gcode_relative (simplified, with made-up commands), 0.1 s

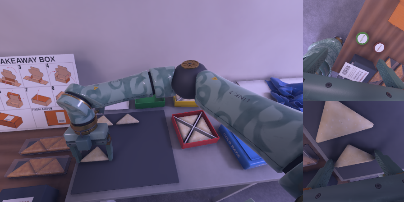R 422 83 21, -30 9 -95, -28 -96 -1, 91. L 285 429 155, -1 -1 -100, 100 0 -1, 110. Base. Head -21 46. Camera 187 -28 470, 66 -25 -71, -35 -94 0

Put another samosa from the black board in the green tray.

T1 G91 G1 X0.0 Y0.0 Z0.0 A0.0 B0.0 C0.0 S84.6
